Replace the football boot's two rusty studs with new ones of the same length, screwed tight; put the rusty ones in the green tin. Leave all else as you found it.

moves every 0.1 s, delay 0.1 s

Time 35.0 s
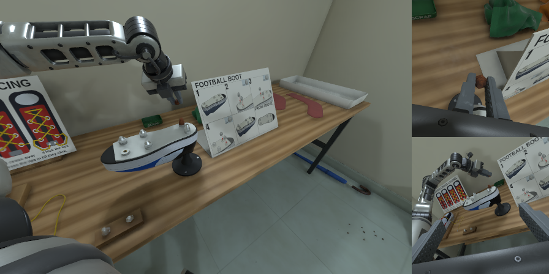C539 R567523271425516564565536567110e607581210 L472555369511584554599491494016e401511308

L471518528505513513500
L470520528504513514500e493516499
L470520528503513514500
L471521527502513513500
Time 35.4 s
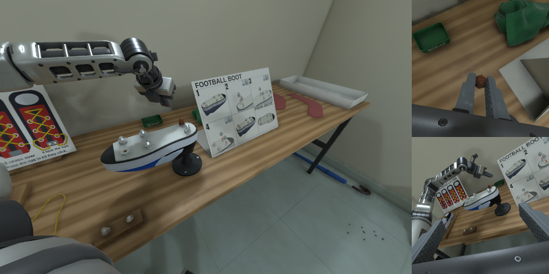C539 R567523271425516565565536566110e607581210 L459563382505582557596511475016e398517307

L471523527502513513500
L471523527502513514500e499512502
L471524526501513514500
L471524526501513514500
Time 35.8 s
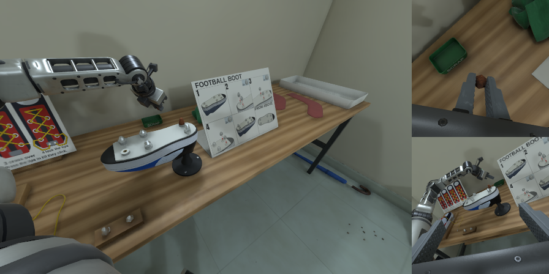C539 R567522271425516565565536566110e607581210 L447573393500581558585530458016e398521308

L471524526501513514500
L471523527500512514500
L473522526500512513500e509509510
L475521523500512512500
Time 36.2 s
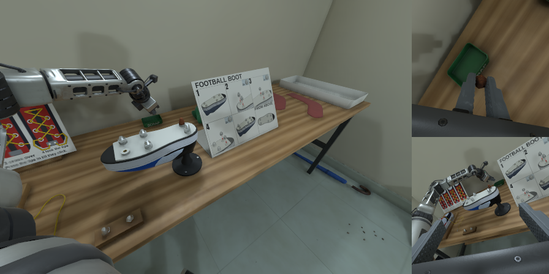C539 R567523271425516565565536566110e607581210 L434583405495581559568546443016e401524312

L478518519500510510500
L483513516500507508500
L491507509500504505500
hold
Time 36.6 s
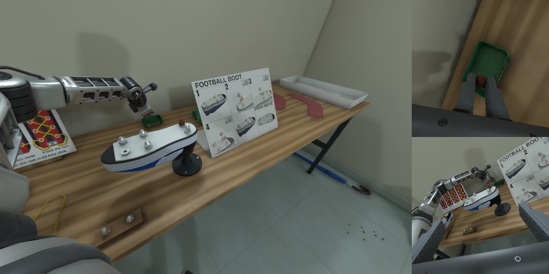C539 R567523271425516565565536566110e607581210 L427589412492580559556553436016e405527315

hold
hold
hold
L502502511
L505506522
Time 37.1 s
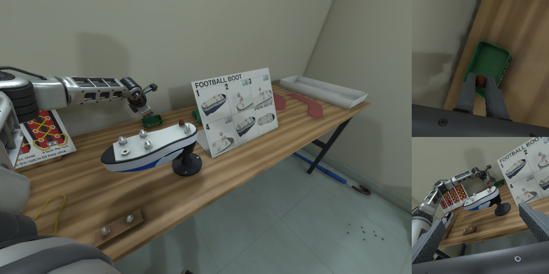C539 R567523271425516564565536567110e607581211 L427589413492580559556553436016e406527316

L507512526
L506516523
L503518515
L501519508
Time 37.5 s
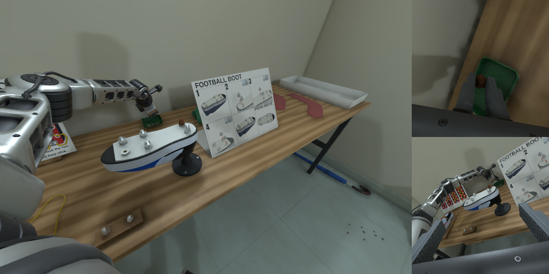C539 R567523271425516565565536566110e607581210 L430596423492580559556553436016e417532323

L499517504
L500513503501500500510
L500507501
hold
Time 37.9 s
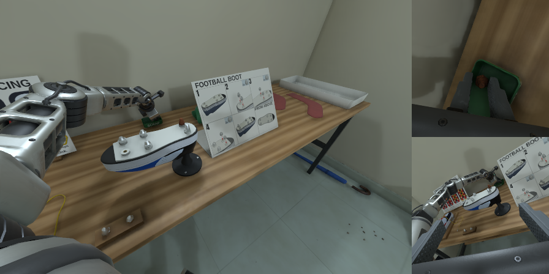C539 R567523271425516565565536566110e607581210 L430602424492580560556554437026e420535324

L500500500
hold
hold
hold
L501485497
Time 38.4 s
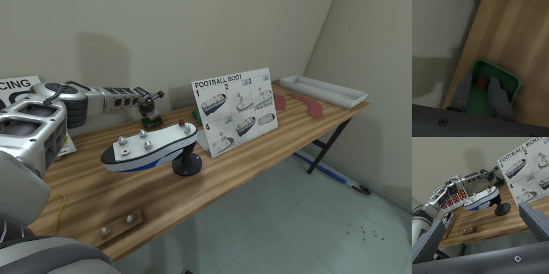C539 R567523271425516564565536567110e607581210 L430602424492580560556554437026e420535324

L502469493
L504458487499502501500
L509457481498506503500
L516462474497511505500
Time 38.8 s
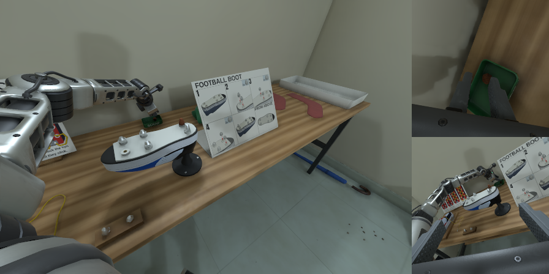C539 R567523271425516564565536567110e607581210 L431588420492580560553554435026e412527320

L522468469496514507503
L526472467495516508500e485483486
L527474466495516507500
L526475465494516507500
